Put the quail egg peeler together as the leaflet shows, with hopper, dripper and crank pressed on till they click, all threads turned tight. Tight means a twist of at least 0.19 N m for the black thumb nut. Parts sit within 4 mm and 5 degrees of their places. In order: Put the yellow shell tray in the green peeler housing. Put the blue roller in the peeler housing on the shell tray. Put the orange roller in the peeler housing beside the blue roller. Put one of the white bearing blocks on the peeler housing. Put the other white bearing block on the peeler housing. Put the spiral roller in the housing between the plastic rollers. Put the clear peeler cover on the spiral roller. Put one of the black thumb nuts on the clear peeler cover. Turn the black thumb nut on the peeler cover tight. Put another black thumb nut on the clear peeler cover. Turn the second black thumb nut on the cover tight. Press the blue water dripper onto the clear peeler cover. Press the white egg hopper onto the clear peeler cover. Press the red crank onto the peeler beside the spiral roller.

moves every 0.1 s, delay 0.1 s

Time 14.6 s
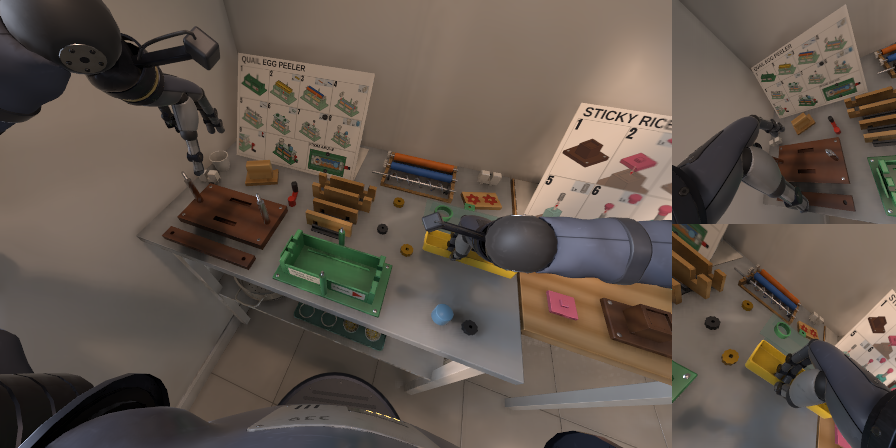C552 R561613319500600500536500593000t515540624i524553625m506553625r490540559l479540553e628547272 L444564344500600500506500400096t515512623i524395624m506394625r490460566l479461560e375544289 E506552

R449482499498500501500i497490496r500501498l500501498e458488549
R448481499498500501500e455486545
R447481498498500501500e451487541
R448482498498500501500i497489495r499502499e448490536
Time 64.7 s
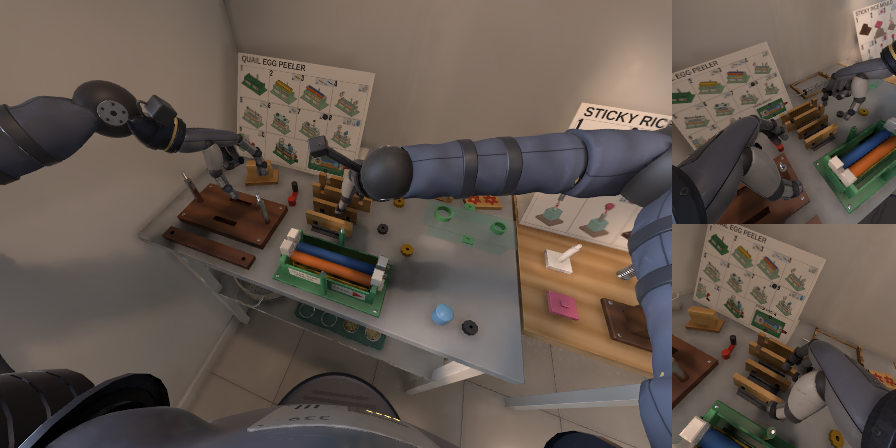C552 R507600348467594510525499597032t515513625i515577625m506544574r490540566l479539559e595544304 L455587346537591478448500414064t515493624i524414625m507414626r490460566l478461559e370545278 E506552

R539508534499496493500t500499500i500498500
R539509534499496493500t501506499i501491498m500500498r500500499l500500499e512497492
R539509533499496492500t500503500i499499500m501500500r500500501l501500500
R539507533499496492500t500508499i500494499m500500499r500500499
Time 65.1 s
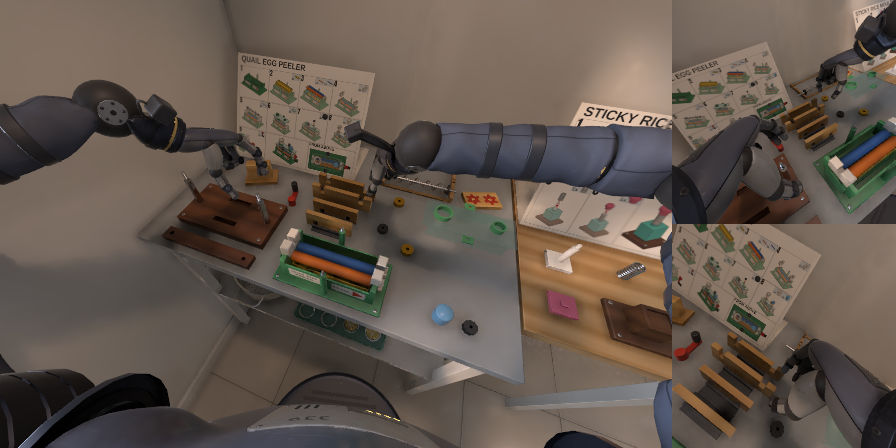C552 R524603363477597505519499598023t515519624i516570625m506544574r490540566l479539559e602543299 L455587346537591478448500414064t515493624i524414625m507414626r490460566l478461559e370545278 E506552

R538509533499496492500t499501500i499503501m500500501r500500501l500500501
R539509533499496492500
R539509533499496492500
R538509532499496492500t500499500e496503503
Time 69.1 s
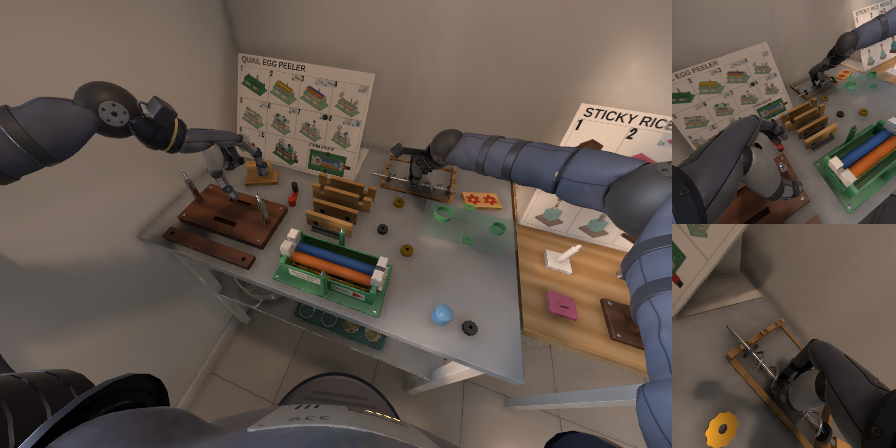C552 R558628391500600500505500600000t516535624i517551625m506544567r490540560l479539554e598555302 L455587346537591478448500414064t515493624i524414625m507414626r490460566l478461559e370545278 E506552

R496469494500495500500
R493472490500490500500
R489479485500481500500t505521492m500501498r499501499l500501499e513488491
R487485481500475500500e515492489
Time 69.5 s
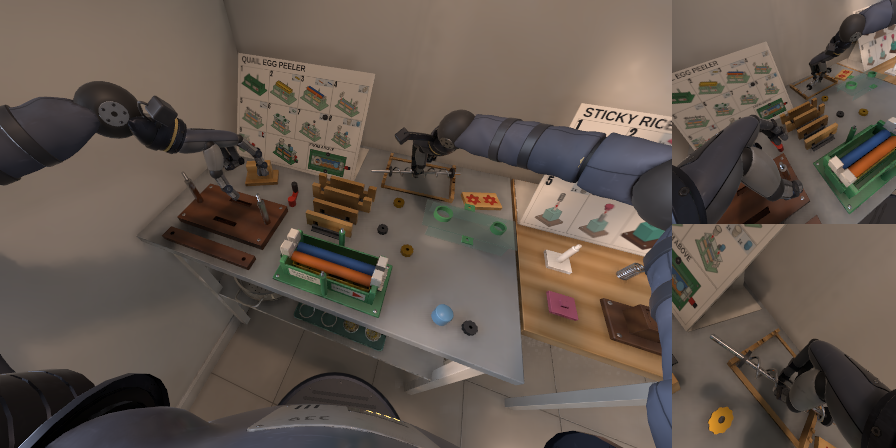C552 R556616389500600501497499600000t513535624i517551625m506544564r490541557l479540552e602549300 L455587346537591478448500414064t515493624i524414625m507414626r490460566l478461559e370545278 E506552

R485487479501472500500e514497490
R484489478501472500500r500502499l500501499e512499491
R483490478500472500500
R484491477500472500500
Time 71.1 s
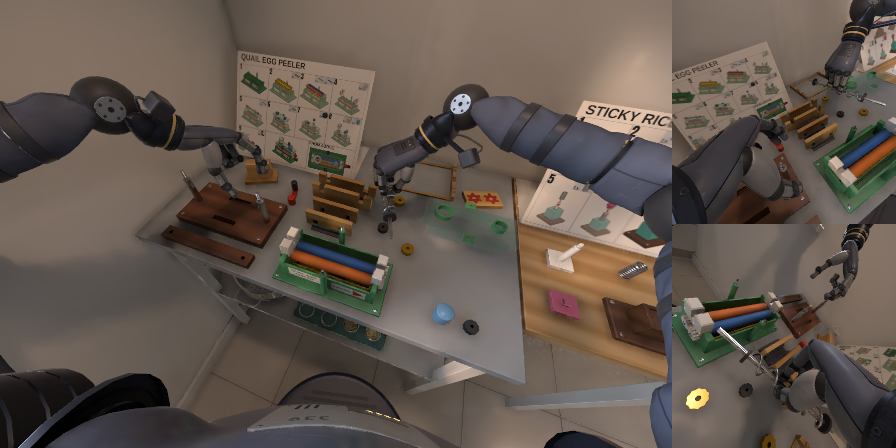C552 R529603352498600503401499489000t515535624i517551625m506545563r490543556l478542550e605554297 L455586346537591478448500414064t515493624i524414625m507414626r490460566l478461559e370545278 E506552

R484496478501472500500e483498511
R484496478500472499500e482498511
R483497478500473499500e480501512
R483495479501473499500e480499511
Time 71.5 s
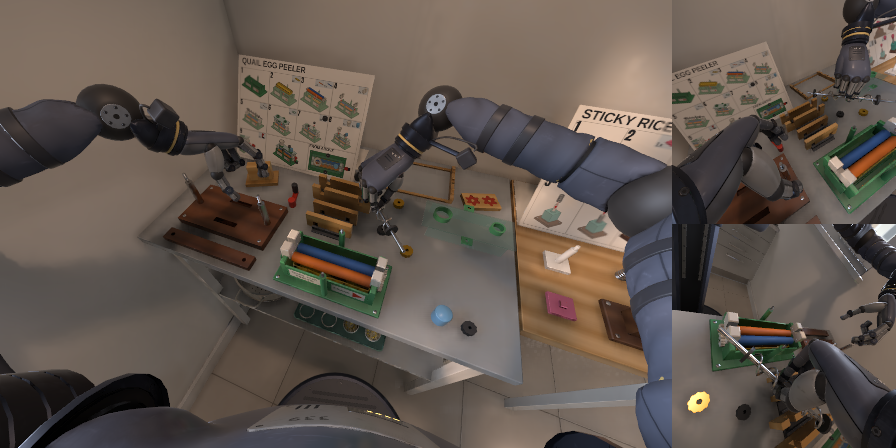C552 R522603342497600504413499450000t515535624i517551625m506545563r490543556l478542550e598555302 L455588346537591478448500414064t515493624i524414625m507414626r490460566l478461559e369546278 E506552

R484495478500472500500e480497510
R485496478500472500500e477497511
R485498479500473499500e478499509
R484500479501473499500e477498509
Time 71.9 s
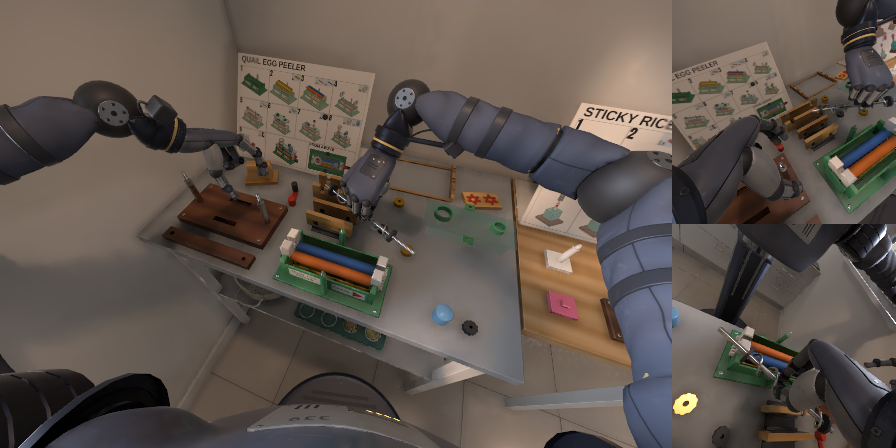C552 R515601333496600503441500419000t515535624i517551625m506545563r490543556l478542550e590554306 L455587346537591478448500414064t515493624i524414625m507414626r490460566l478461559e370545278 E506552

R483502478501473500500
R483503477500472500500
R484505478500473499500
R487508481500476499500
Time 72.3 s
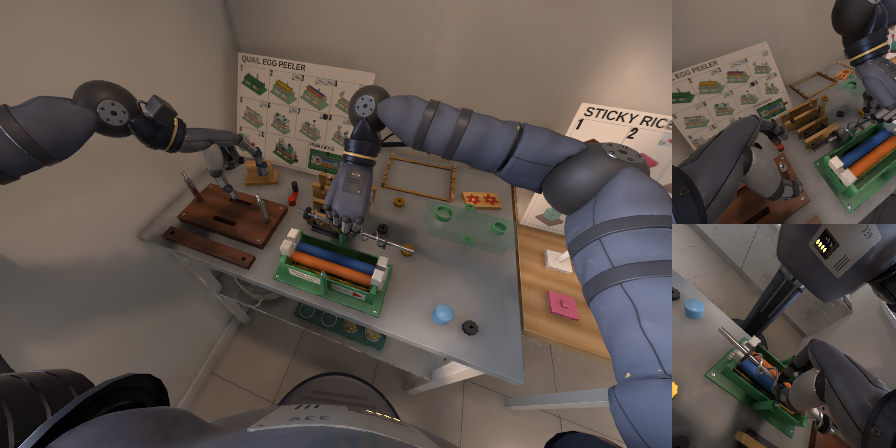C552 R507601324495600502479501402000t515535624i517551625m506545563r490543556l478542550e579554310 L455587346537591478448500414064t515493624i524414625m507414626r490460566l478461559e370545278 E506552

R490511486500484500500e485502503
R494511491500492500500
R497506496500497500500
R500502498500499500500
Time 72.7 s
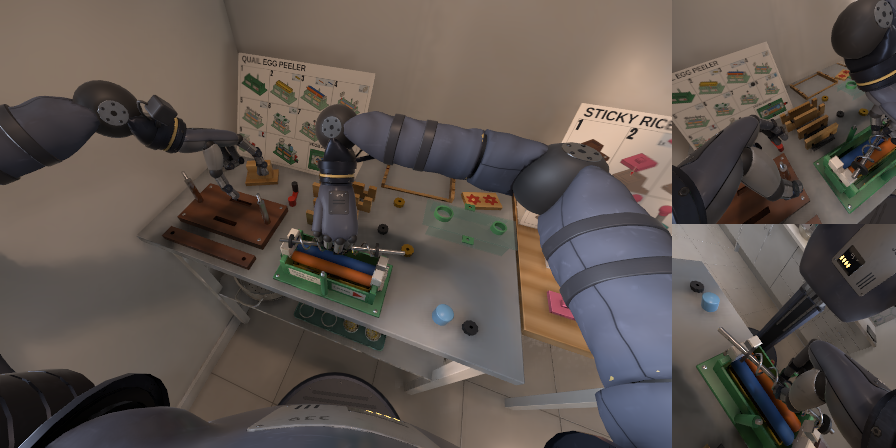C552 R503606317495600501504502400000t515535624i517551625m506545563r490543556l478542550e572556312 L455587346537591478448500414064t515493624i524414625m507414626r490460566l478461559e370545278 E506552

hold
hold
hold
R499503499500507500500
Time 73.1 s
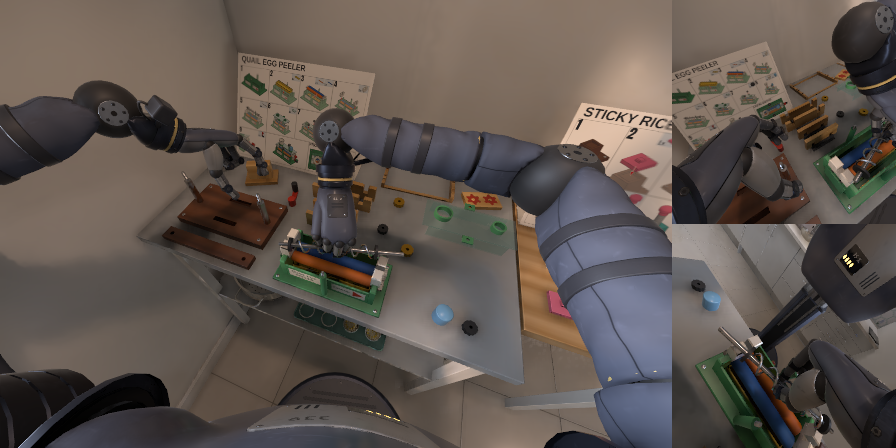C552 R503607317495600501505502400000t515535624i517551625m506545563r490543556l478542550e571556312 L455587346537591478448500414064t515493624i524414625m507414626r490460566l478461559e370545278 E506552

R499506498500515500500
R500508498500518500500t505522491i503483492
R500509498500516500500
R500512498500510500500
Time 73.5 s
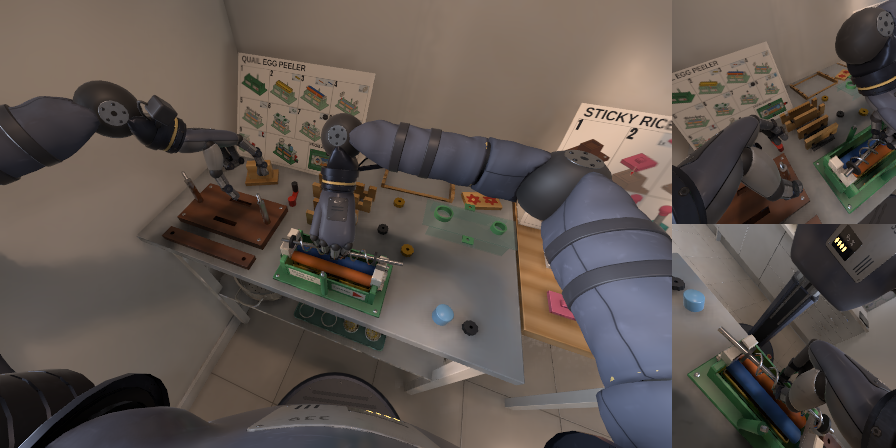C552 R502609316496600502488502401000t515535624i517551625m506545563r490543556l478542550e575558311 L455587346537591478448500414064t515493624i524414625m507414626r490460566l478461559e370545278 E506552

R500514499
R500513500i501480491
R500509500
R500507500
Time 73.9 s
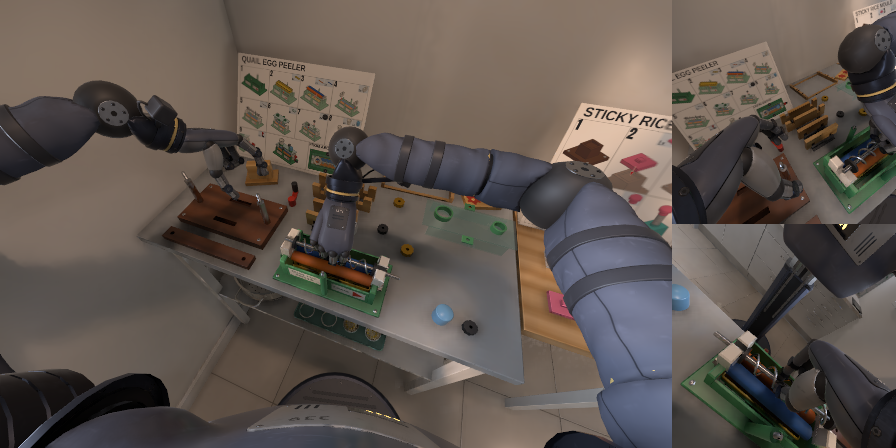C552 R502614316496600502479502402000t516537623i519551625m506545563r490543556l478542550e577562310 L455587346537591478448500414064t515493624i524414625m507414626r490460566l478461559e370545278 E506552

hold
hold
R499499501t506520492i501482492e499495501
R499493501
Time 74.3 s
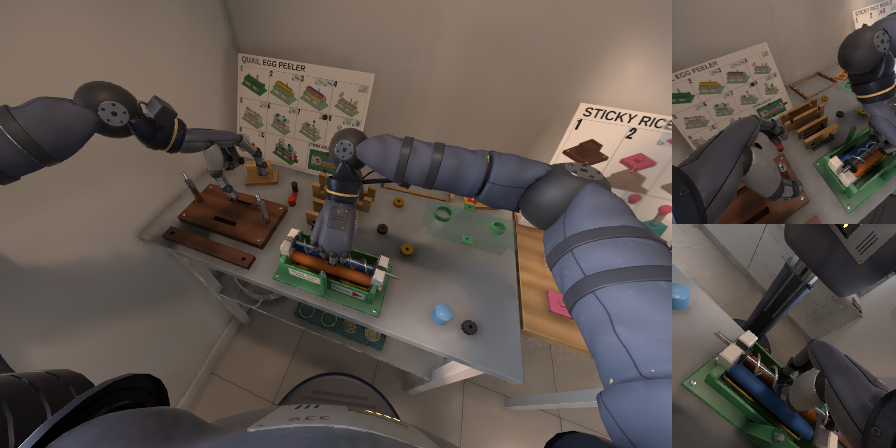C552 R502614316496600503479502402000t515537623i519550625m506545563r490543556l478542550e577562310 L455587346537591478448500414064t515493624i524414625m507414626r490460566l478461559e369545278 E506552

R498493501
R498496502
R499502502
R500507501
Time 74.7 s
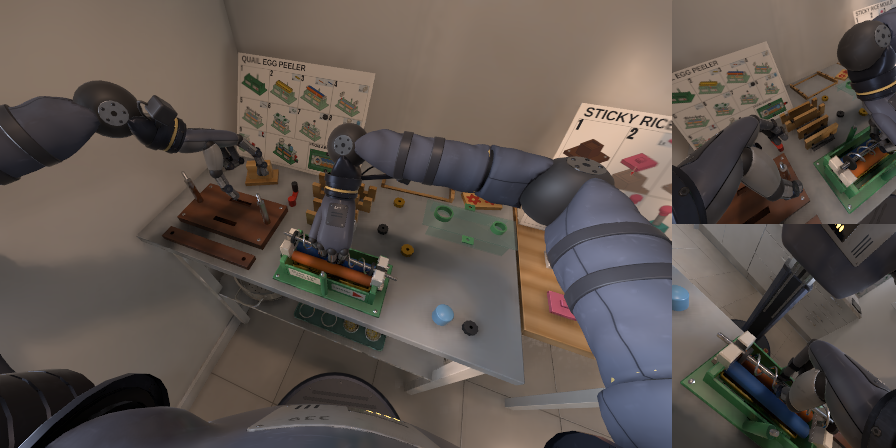C552 R502612317496600502479502402000t515537623i517551626m506545563r490543556l478542550e576560310 L455587346537591478448500414064t515493624i524414625m507414626r490460566l478461559e370545278 E506552

R500509500
R500510500t508520492
hold
hold
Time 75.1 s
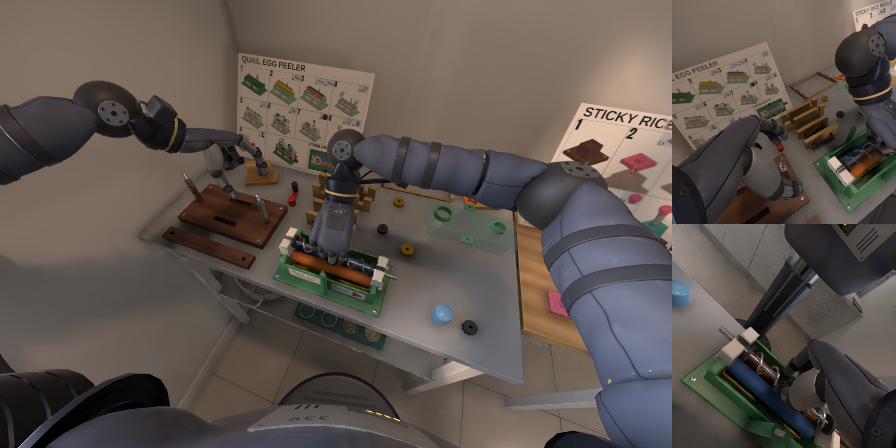C552 R502615317497600502479501402000t515537623i517551625m506545563r490543556l478542550e576562310 L455587346537591478448500414064t515493624i524414625m507414626r490460566l478461559e370545278 E506552

hold
Rt504511497i501491497
Rt500501500i500501500
R500499500t500499500i500501500
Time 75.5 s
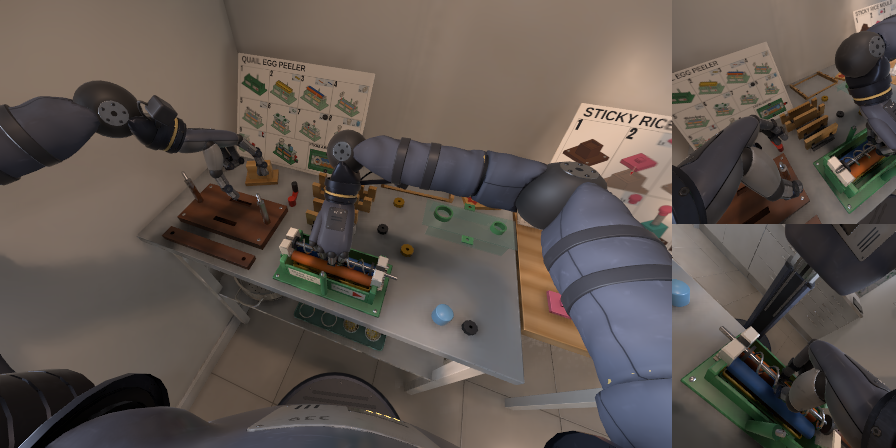C552 R502616317497600502479502402000t515536623i517551626m506545563r490543556l478542550e576562310 L455587346537591478448500414064t515493624i524414625m507414626r490460566l478461559e370545278 E506552

Rt501498500i500502500
Rt501498499i500505500
Rt501494499i498514499m500499503r500499502l500499501
Rt501490500i497520499m500499506r500497503l501498505
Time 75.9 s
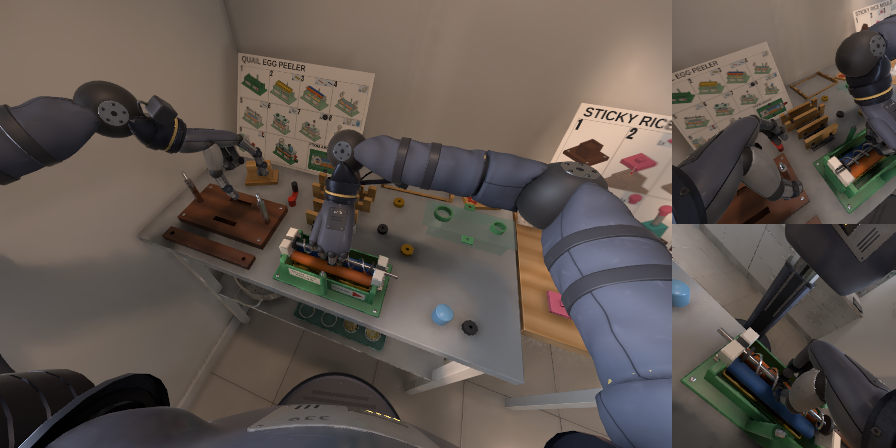C552 R502615317496600502479502402001t514532624i518552626m506545563r490543556l478542550e576562310 L455587346537591478448500414064t515493624i524414625m507414626r490460566l478461559e370545278 E506552

Ri498516497r500498506l500498504
Rt500498501i499506500r500499504l501498504
Rt500503501i500498501m500500502l500499504
Rm500500502r500500502l501500504
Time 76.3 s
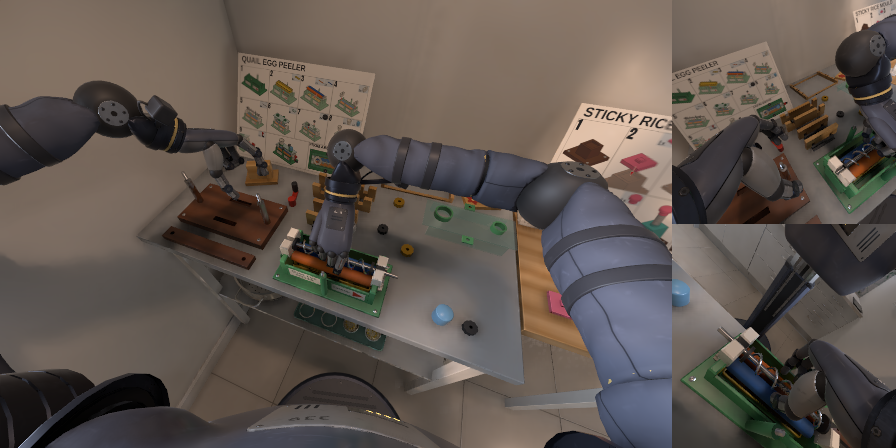C552 R502615317496600502479502402018t515523624i515569624m506544568r490540560l478540554e576562310 L455587346537591478448500414064t515493624i524414625m507414626r490460566l478461559e370545278 E506552

R500500500m500500502r500500502
R500492500m500500502r500500502
R500478500m500500502r500500502l500500501
R500468500m500500502r500500502
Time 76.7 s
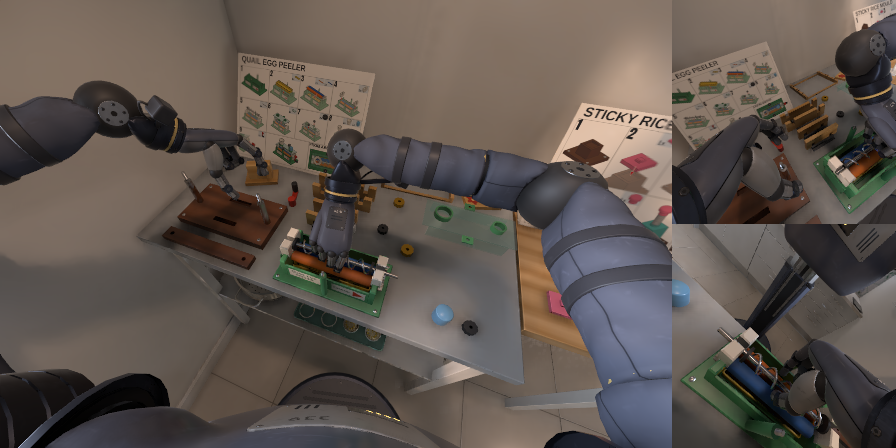C552 R502614317496600502479502402013t515527625i515567626m506543571r490541563l479539559e576561310 L455587346537591478448500414064t515493624i524414625m507414626r490460566l478461559e370545278 E506552

R500465499m500500502r500500502e502481501
R501473499m500500502e501483501
R500487500m500500502
hold
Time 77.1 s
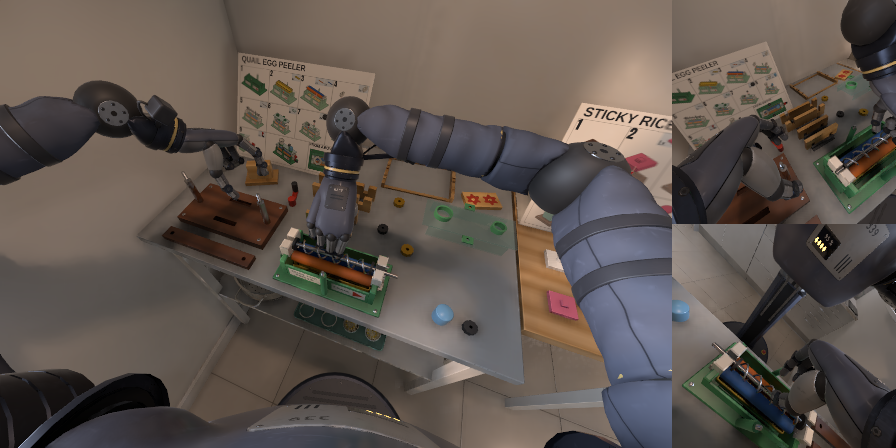C552 R502601317496600503479502402013t515527625i515567626m507543573r490540566l479539559e577554311 L455587346537591478448500414064t515493624i524414625m507414626r490460566l478461559e370545278 E506552

hold
hold
Rt500499500i500502500m500500501
Rt500491501i500512502m499501512
Rt500477502i501525502m498511532
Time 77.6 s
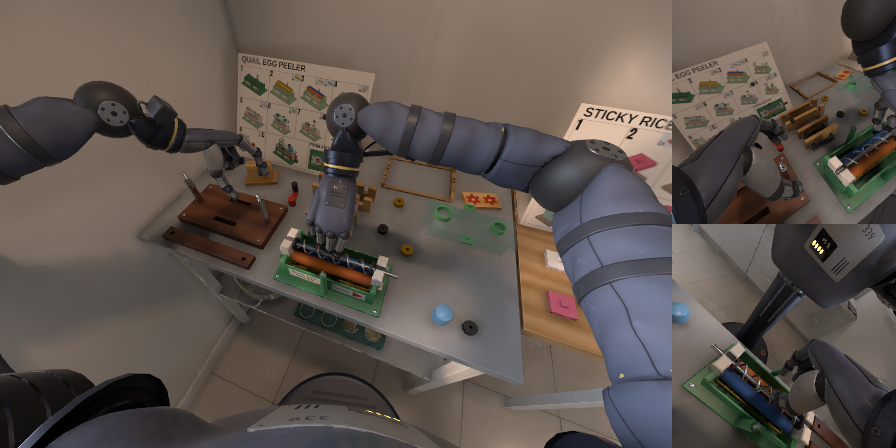C552 R502600317496600502479502402014t515527625i515568626m507543575r490540566l479539559e577554311 L455587346537591478448500414064t515493624i524414625m507414626r490460566l478461559e370545278 E506552

Rt500467499i504532499m497537546
Rt500470497i508525497m500554537
Ri507515496m502545519
Rm502529503
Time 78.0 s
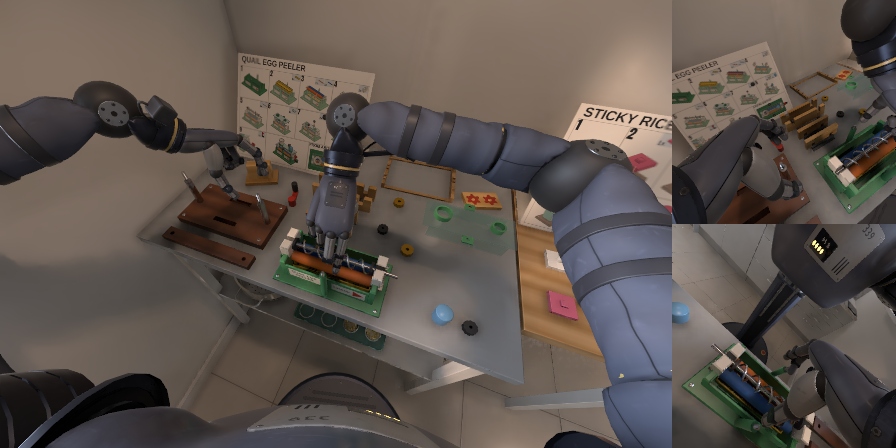C552 R502600317496600502479502402086t515492624i521602625m504585625r490540566l479539559e576554311 L455587346537591478448500414064t515493624i524414625m507414626r490460566l478461559e370545278 E506552

Rm501514499
Rm500508499
hold
hold
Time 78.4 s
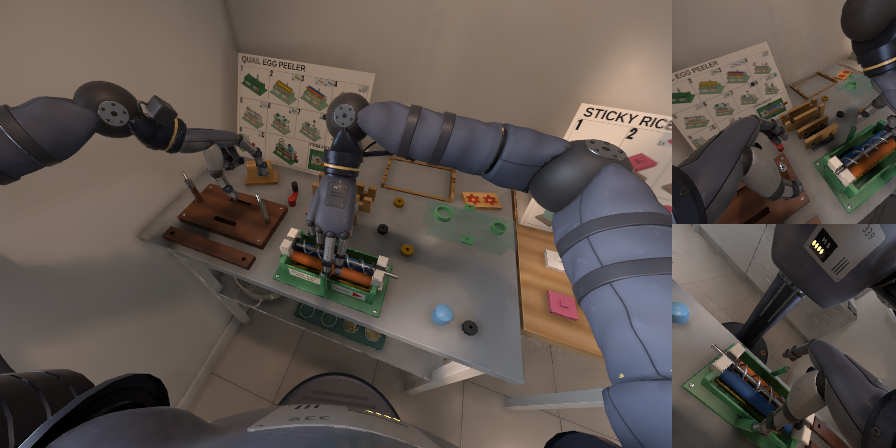C552 R502600317496600502479502402096t515488623i523602626m506606625r490540566l479539559e576554311 L455587346537591478448500414064t515493624i524414625m507414626r490460566l478461559e370545278 E506552

hold
R513501506500501500500
R526502512
R539503518500502500500
R546504521499503499500e530499489
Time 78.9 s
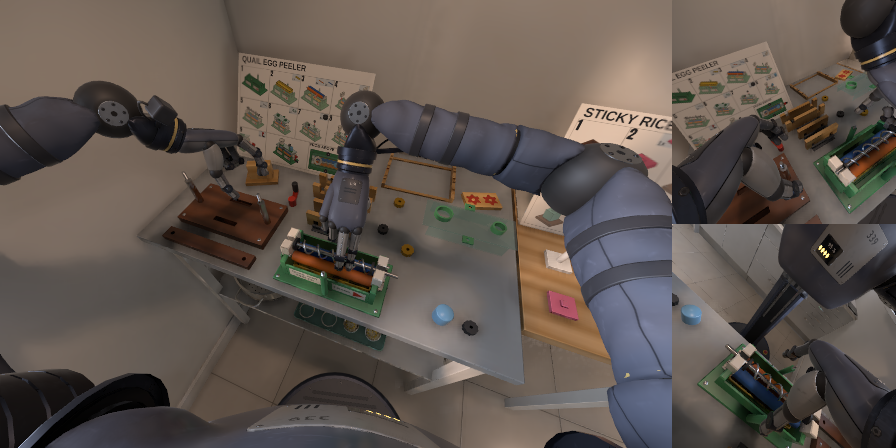C552 R509601320496600503478502402096t515488623i523602626m506606625r490540566l479539559e581554310 L455587346537590478448500414064t515493624i524414625m507414626r490460566l478461559e370545278 E506552

R549505522499503499500e528498489
R549505522499503499500e525500489
R549506523500503499500e523500489
R549507523500503499500
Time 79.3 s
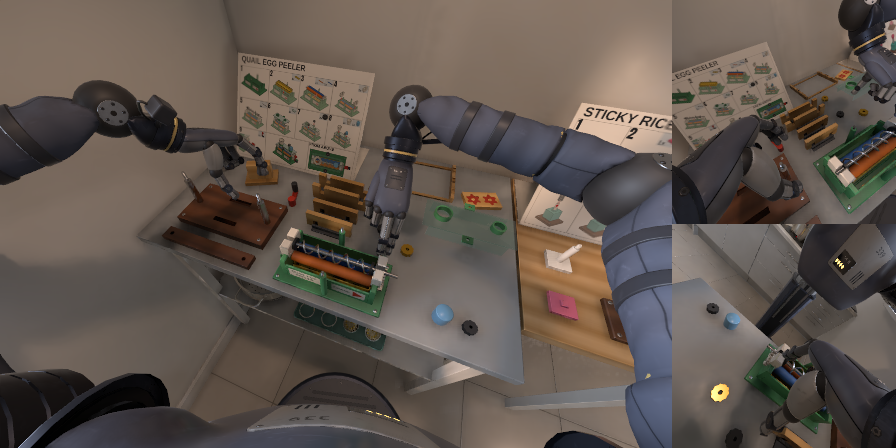C552 R530603330497600501473500404096t515488623i523602626m506606625r490540566l479539559e592554305 L455587346537591478448500414064t515493624i524414625m507414626r490460566l478461559e370545278 E506552

R549507522500503499500
R549507522499503499500
R548509522499502499500e508494495
R548509523500502498500e504488498
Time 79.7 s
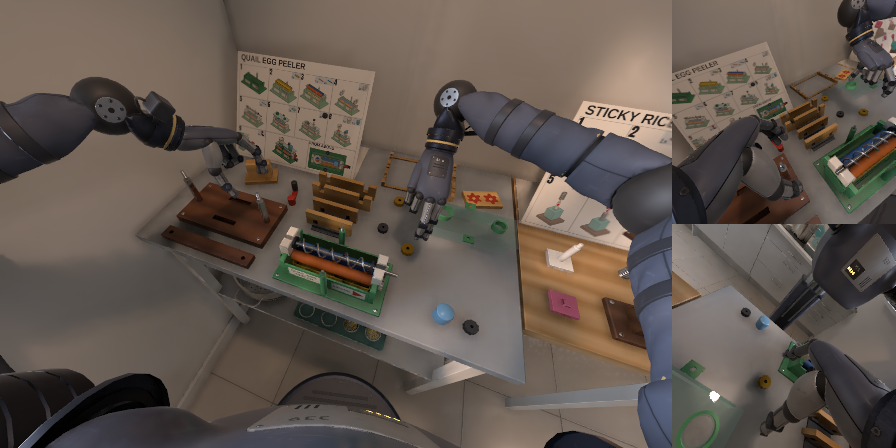C552 R549605338498600501469500405096t515488623i523602626m506606625r490540566l479539559e600554301 L455586346537591478448500414064t515493624i524414625m507414626r490460566l478461559e370545278 E506552

R548508523500503498500e501493499
R547508521500503499500
R538507517500502499500
R528505513
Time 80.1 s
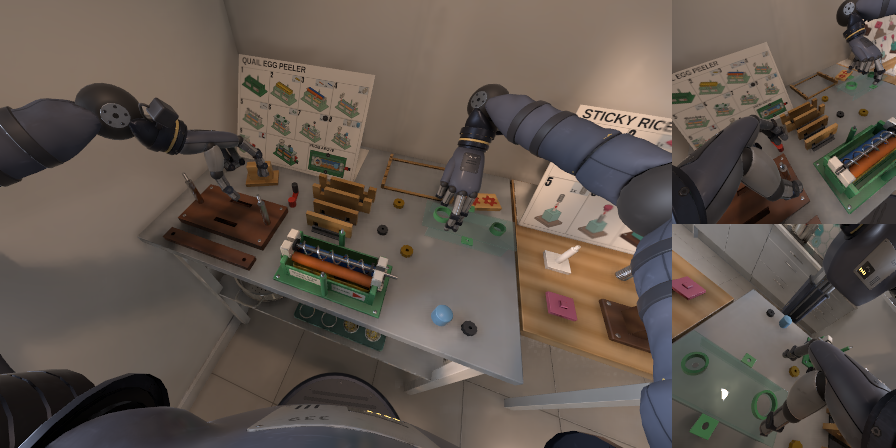C552 R572611349499600500465499406096t515488623i523602626m506606625r490540566l479539559e601554300 L455588346537591478448500414064t515493624i524414625m507414626r490460566l478461559e370545278 E506552

R514502508500501499500
R505501503
hold
hold
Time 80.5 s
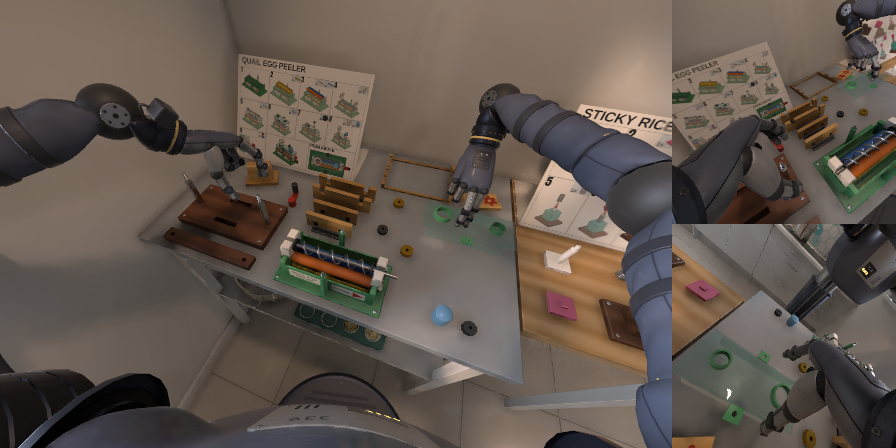C552 R578612351499600499464499407096t515488623i523602626m506606625r490540566l479539559e599555302 L455588346537591478448500414064t515493624i524414625m507414626r490460566l478461559e370546278 E506552

hold
hold
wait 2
R499512500
R499523500501499499500
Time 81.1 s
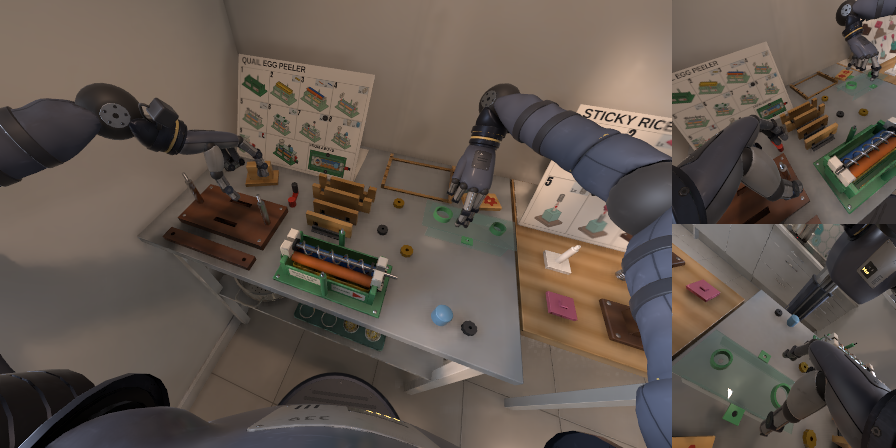C552 R578612352500600500464500407096t515488623i523602626m506606625r490540566l479539559e599555302 L455588346537591478448500414064t515493624i524414625m507414626r490460566l478461559e370546278 E506552

R499528500
R499525500
R500521499
R500515500t500508501i501498500m500495500
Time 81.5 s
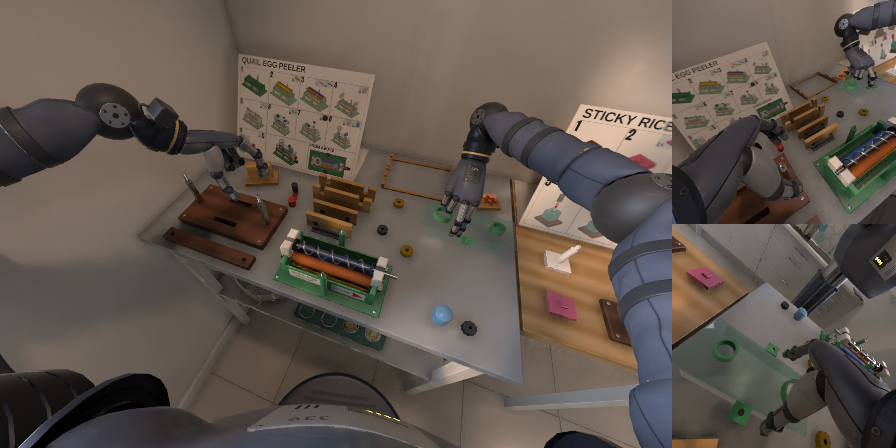C552 R577622351501600500465501406096t515488623i523602626m506606625r490540566l479539559e597560302 L455588346537591478448500414064t515493624i524414625m507414626r490460566l478461559e370546278 E506552

R500508500t500509501
Rt500508501i500503499m500494500
Rt500502501i500504499m500494500
Rm500494500
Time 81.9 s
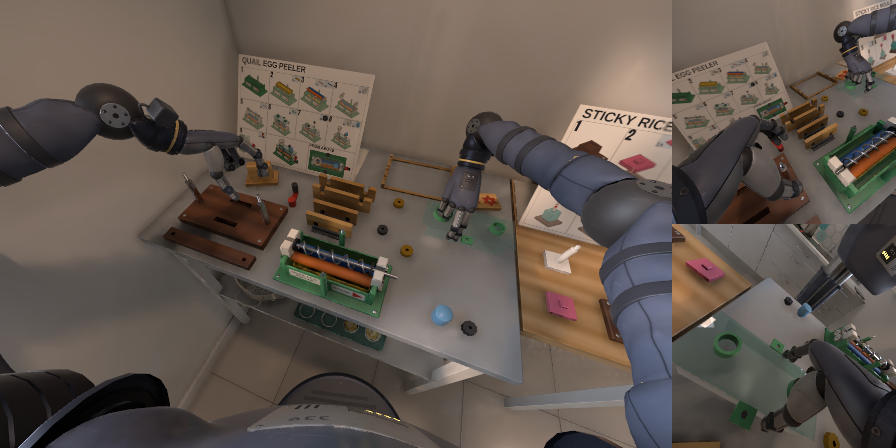C552 R577626352501600500465501406093t515493623i524600626m506601625r490540566l479539559e596562302 L455588346537591478448500414064t515493624i524414625m507414626r490460566l478461559e370546278 E506552

Rm500494500
Rt500510502i500498501m500497501
Rt501524502i500491502m500491500r500500498l500500498
Rt501538501i499484504m500484500r500500497l501500497
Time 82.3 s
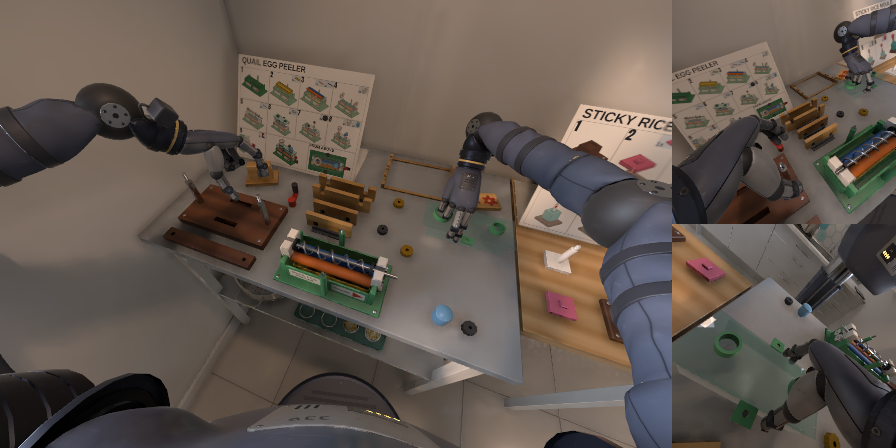C552 R577626352501600501465501406093t515492624i524603625m506598625r490540566l479539559e596562302 L455588346537591478448500414064t515493624i524414625m507414626r490460566l478461559e370546278 E506552

Rt501538499i499484503m500480499
Ri499483503m500479499r500500497l501501497
R500499500r500500497e500496502
R500490500l500500498
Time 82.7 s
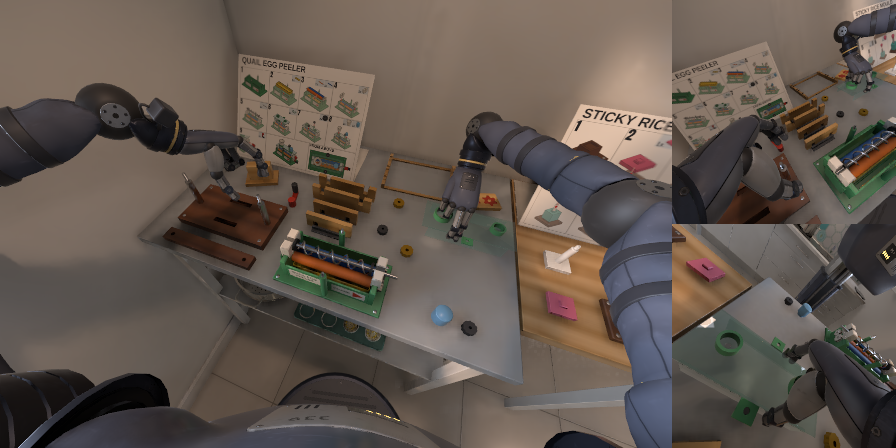C552 R577626352501600500465501406087t515498625i524601626m506599625r490540563l479540556e596562302 L455588346537591478448500414064t515493624i524414625m507414626r490460566l478461559e370546278 E506552

R499480500r500500497l500500498
R494476498
R487478495r500501497l500501498
R476481491
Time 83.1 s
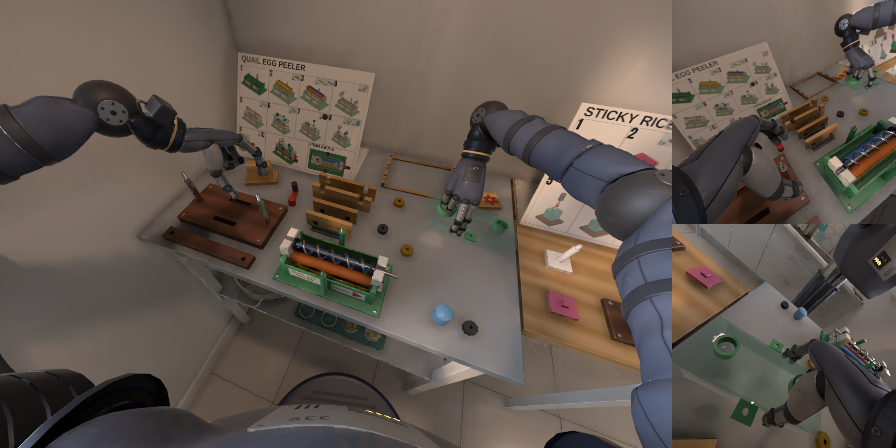C552 R576619351501600501465501406087t515497625i524600626m506598625r490540559l479540554e598558302 L455587346536591478448500414064t515493624i524414625m507414626r490460566l478461559e369545278 E506552

R466483488
R458483486499500499500r499501499l500501499e498491501
R453483484e493490505
R451483483e491492506
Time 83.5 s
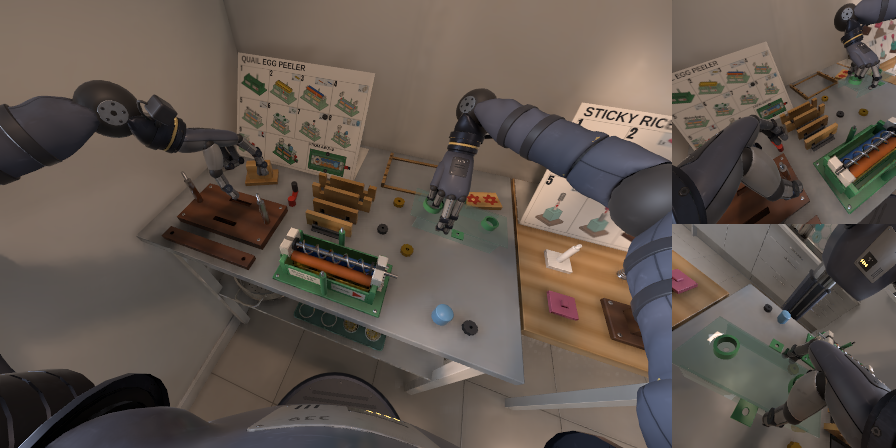C552 R563612347501600500465501406087t515497625i524600626m506598625r490541557l478541552e599554301 L455587346537591478448500414064t515493624i524414625m507414626r490460566l478461559e369545278 E506552

R452483483m500479499r500501499l500500499e489494507
R452483483500500499500e486495507
R452483483e483494509
R451484482e479493510
